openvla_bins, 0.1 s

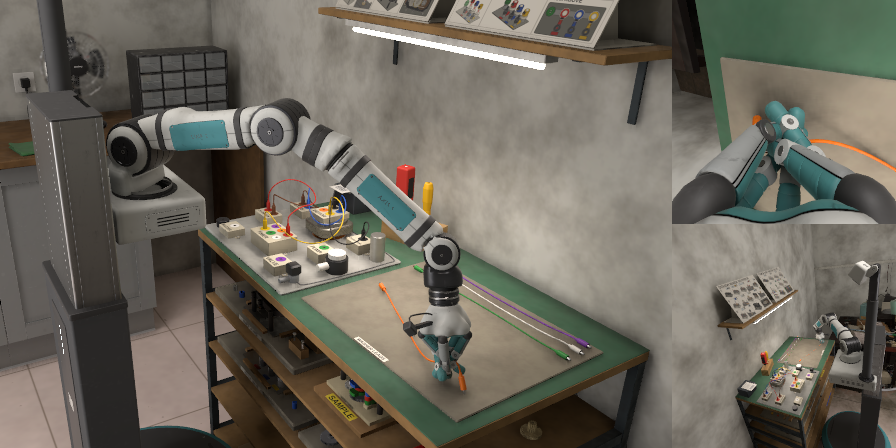R 223 304 1349, 6 99 11, 27 -12 96, 23, tips 0 8 140, -28 0 128, 6 -27 133, 21 -8 134, 11 18 136. Base. Camera 817, 2 -92 -38

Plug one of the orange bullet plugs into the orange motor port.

128 128 128 128 128 128 104 128 128 128 128 128 128 128 128 128 128 128 128 128 128 128 128 128 128
